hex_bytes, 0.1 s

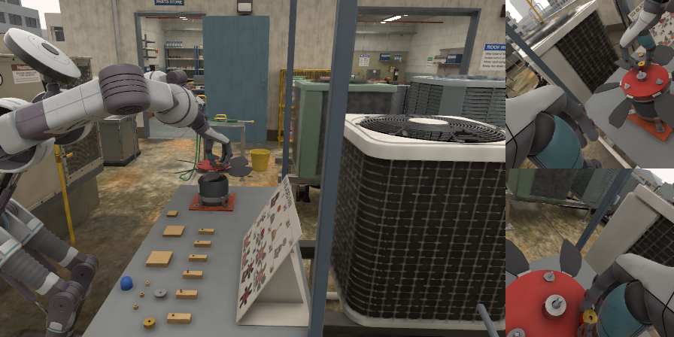R -147 424 1374, 0 100 1, 91 0 41, 16, tips 22 40 153, 34 76 155, 8 77 155. L -291 307 1686, 1 100 0, -93 0 36, 27, tips 21 -35 153, 34 -81 155, 9 -82 155. Base. Camera 637, 1 31 95, 100 -2 0

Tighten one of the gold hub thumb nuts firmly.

7FB808802803802A86FD6800800800800800800800800800800800800800800800C70800800800800800800800800800800800800
